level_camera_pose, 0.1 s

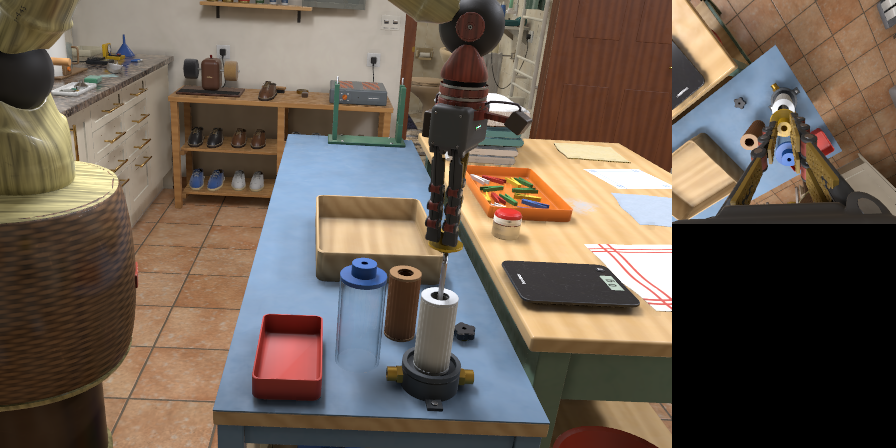R 177 325 819, 1 100 0, -52 0 -85, 19. Base. Camera 597, 2 37 93, 100 -5 0
R544581455501600500448500415019 B500500500

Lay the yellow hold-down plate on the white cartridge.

R545582455501600500448500415010
